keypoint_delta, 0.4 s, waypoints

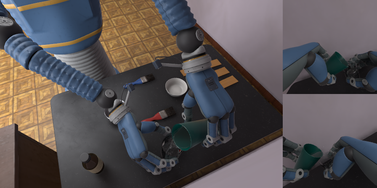R 89 648 176, 88 47 -7, -8 0 -100, 71, tips 27 25 198, 37 121 199, 7 122 200, -22 117 193. L 181 571 216, -2 96 -28, -50 23 84, 69, tips 27 -26 198, 37 -121 200, 7 -120 200, -22 -115 193. Camera 722, -3 83 55, 100 4 0

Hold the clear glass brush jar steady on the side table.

R499500500500500485502501514t499522497i500488498m500492498r500499500 L494496497517499493501506516t501477497i500512497m500508498r500502499
